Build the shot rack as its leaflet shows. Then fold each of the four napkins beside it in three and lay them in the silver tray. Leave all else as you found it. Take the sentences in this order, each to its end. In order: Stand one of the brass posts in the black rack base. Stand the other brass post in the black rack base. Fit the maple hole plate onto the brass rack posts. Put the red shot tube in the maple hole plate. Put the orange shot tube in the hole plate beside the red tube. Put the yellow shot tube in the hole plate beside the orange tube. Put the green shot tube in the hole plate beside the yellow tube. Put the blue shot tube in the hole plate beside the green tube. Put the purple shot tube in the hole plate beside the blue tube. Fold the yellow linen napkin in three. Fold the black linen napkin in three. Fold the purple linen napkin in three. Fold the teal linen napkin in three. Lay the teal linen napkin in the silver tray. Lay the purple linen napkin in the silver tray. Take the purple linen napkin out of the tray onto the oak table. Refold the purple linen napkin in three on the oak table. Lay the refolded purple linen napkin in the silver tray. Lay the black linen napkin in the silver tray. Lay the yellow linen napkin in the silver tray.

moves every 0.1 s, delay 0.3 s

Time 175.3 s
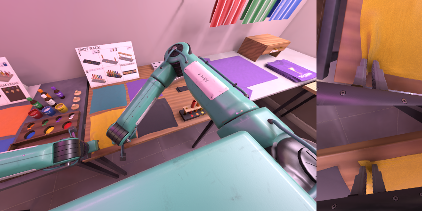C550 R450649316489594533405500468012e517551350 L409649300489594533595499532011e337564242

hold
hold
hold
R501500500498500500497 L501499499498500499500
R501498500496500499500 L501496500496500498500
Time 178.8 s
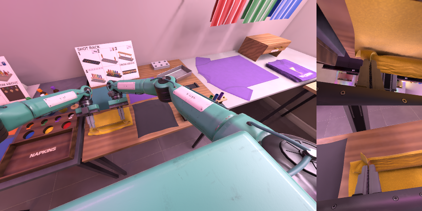C550 R441641341526558422405500469002e507581341 L400642326526558423595500532002e364569286

hold
R502499499500499500540 L500499499500500500540
R502499499500499500540 L500499499500500500540
R502499498500500500530 L501499499501500501532
hold
R502499499 L502498499500500500500
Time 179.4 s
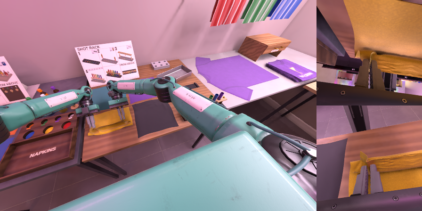C550 R441641341526557422405500468016e506581341 L400642326527557422595500533014e365570286

hold
hold
hold
hold
hold
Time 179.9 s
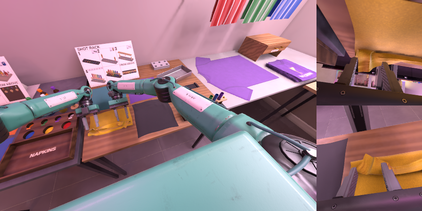C550 R442641341526557422405500468046e506581341 L400642326527557423595500533046e364570286

R502499498 L501499500
hold
hold
hold
hold
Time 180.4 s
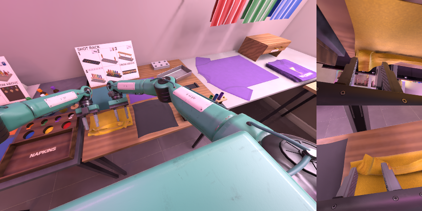C550 R442641341526557422405500468046e506581341 L400642326527557423595500533046e365570286

R502497499502502500524 L501496499501498501523
R502494500504505501500e510492507 L500492500501496503500
R501490501505509501500e517488511 L500488502502493505500
R501489501507512501500 L500485502503490505500
R501489501508513501500 L500483502503488506500
R501487501508514501500 L499483502503487506500
R501489499508514501500 L500486501503487506500
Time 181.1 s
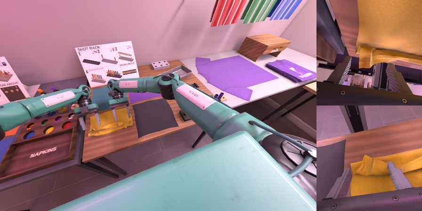C550 R442640341520561424403501475070e512579345 L400640326529560425592503538069e363568284

R501491499509514502500 L500489501503487507500
R501493498509514502500 L501491500503488507500
R502494497508514501500 L502492499503488506500e492489490
R502495496508514501500 L502494498503487506500
R502496496508514502500 L501495498503487507500
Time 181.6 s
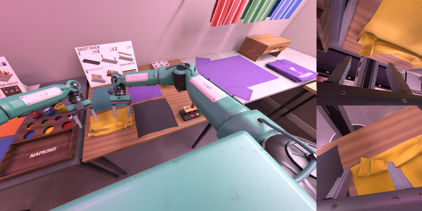C550 R441635341501573432400501500070e528571352 L399633328538568437580510559069e356561277

R502496496508514502500 L501496497503487507500
R503497496508514501500 L501497497504488506500
R503498496509514501500e513481503 L501498497504488506500
R503499495509514501500e512481502 L502498497503487507500e494494490
R503498495509514501500 L501498497503487507500
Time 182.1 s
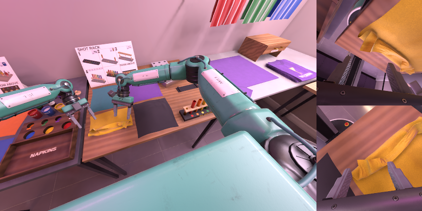C550 R442633340482583447404497527070e541564355 L399630327542576451562515577069e350556269

R503497495508514501500 L502498497503488506500
R503500495508514501500 L502500496503488506500
R502499496509514501500 L501498498504487507500
R503499495509513501500 L500499497504487507500
R503499495508513501500 L501500496503488506500e497492492
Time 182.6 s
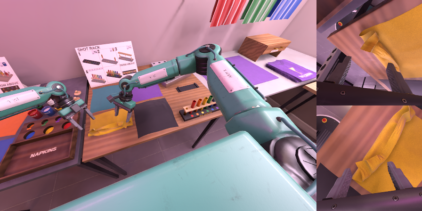C550 R442633338470590468414489550070e547553356 L399630326542584466541516590069e345552261

R504499495508514501500 L501500497503488506500
R504500496509514501500 L501501498503487507500
R504500496509514501500 L501501498503487507500
R503500496508514501500 L501501497503488506500
R503501496508514501500e487494497 L501502497503488506500
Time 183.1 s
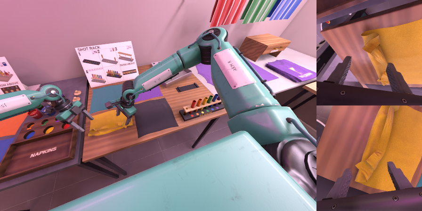C550 R443633336463592492430478568070e546540354 L399630325537591481516514598069e342548255

R504502496509515501500e486499498 L501503498503488507500
R503502497509515501500e485505499 L501504498503488507500
R502503498509514501500 L501504499504487506500
R502503498508513501500 L501505499503488506500
R502503497508512501500 L501505498503489506500
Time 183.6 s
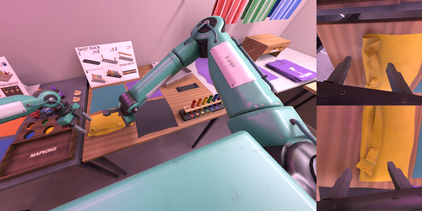C550 R444633334462591517450464579070e539533353 L399632324529596494491509599069e341545250

R503502498506510501500 L501503499502491505500
R502500498504507501500 L501502499501494503500
L501500499501497502500
R501500499501501500500 L501499499
hold
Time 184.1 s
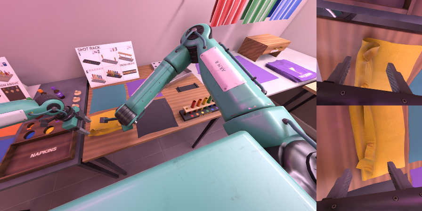C550 R445635333467586538469452582070e531539352 L399635323518598505470501595069e341543250

hold
hold
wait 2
R501500500
hold
hold
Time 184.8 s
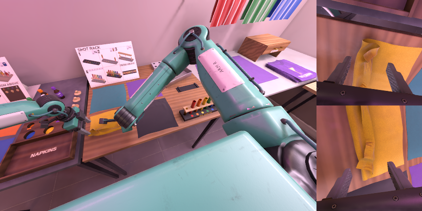C550 R445635333468585541472450582070e530539352 L399635323516598506467500595069e341543249

hold
R501501500 L501501500
R501503500 L501503500
R501506501e498503500 L501505500
R501509501e497505500 L501506501
R500510501 L500508501e502502506
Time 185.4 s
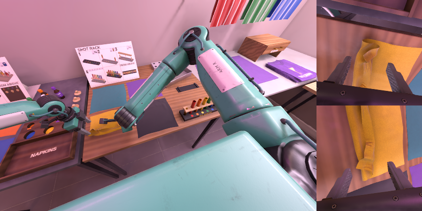C550 R445636333468585541472450582070e530540352 L399636323516598506467500595069e341543250

R500510502 L500508501e502501506
R499507506 L500506504
R498504508 L499505506
R498500509 L498503508
R498497509 L498501508
